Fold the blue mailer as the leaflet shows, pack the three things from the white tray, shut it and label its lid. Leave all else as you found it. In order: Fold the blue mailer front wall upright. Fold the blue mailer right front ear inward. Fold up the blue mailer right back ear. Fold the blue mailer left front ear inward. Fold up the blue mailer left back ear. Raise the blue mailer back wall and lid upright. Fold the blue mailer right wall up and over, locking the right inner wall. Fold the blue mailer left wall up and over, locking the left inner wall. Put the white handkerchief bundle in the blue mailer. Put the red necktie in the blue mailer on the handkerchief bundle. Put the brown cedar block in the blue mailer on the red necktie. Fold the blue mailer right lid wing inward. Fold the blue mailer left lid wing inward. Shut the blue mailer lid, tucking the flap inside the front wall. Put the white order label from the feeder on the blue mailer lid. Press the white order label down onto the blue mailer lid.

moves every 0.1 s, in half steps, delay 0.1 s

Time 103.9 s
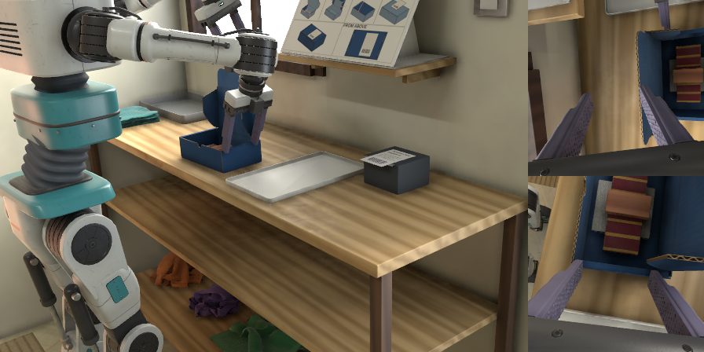C520 R477623659477593529578500562089e494548566 L481568698537593509431534436064e392531719

hold
hold
L505506506
L508508506
hold
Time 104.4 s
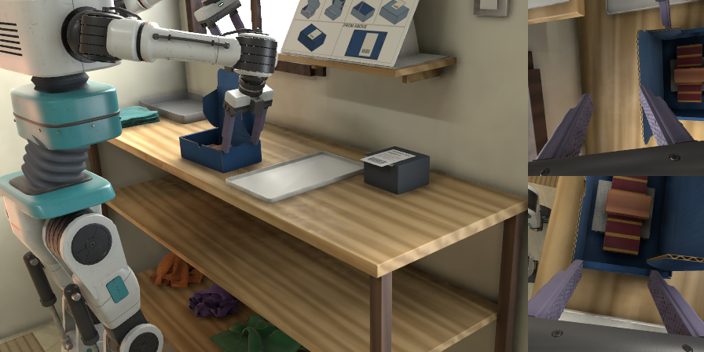C520 R477623659477593529578500562089e494548566 L482568698537592509431534436064e392531719

L506506503
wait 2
L511518509
L515530513
L512528510
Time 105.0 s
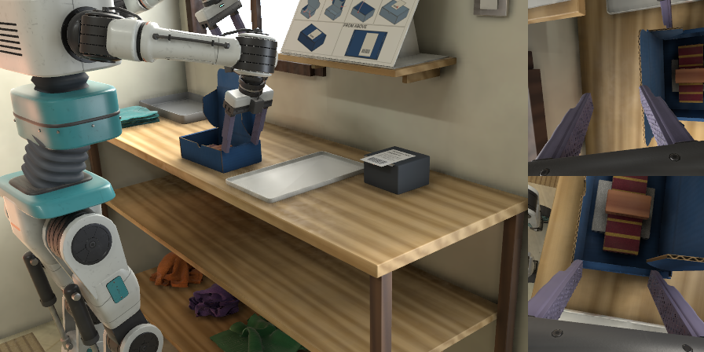C520 R477623659477593529578500562089e494548566 L482570699537592509431534436064e392532719

L507520507
L503514503500502500500
L500512500
L494512497
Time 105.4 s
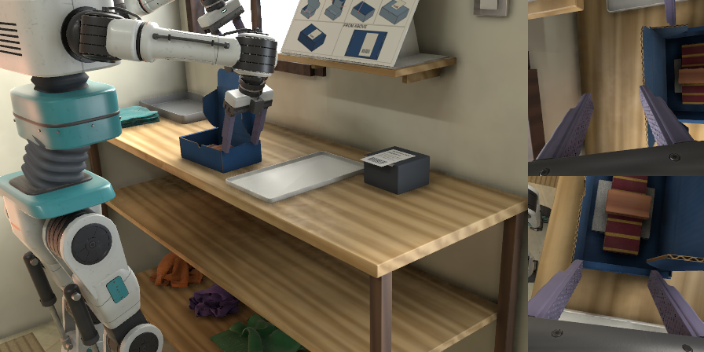C520 R477623659477593529578500562089e494548566 L483573699537592509431534436064e392534719

L486512491
L478514482e487502512
L471516478
L470518476
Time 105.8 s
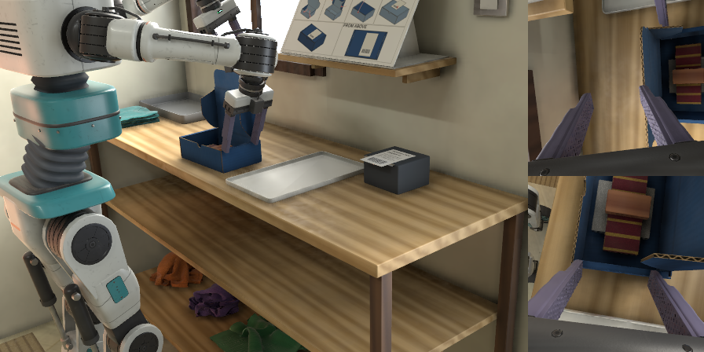C520 R477623659477593529578500562089e494548566 L480573697538592509431534437064e390534721

L470522476
L474532481
L479544484
L488564490497500506500
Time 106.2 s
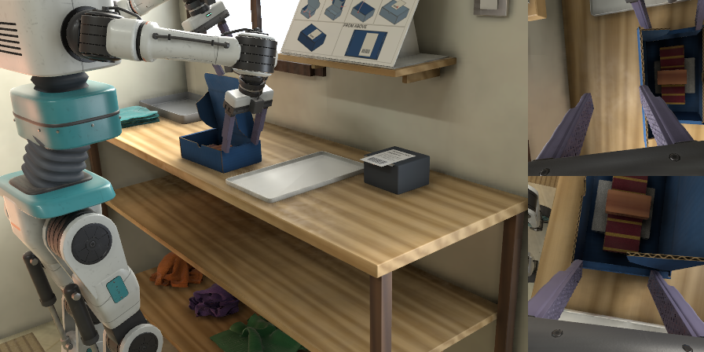C520 R477623659477593529578500562089e494548566 L472574691538592509431535437064e387535723

L493580496495500510500
L493584496492502515500
L490568493492504521500
L483554488492504527500
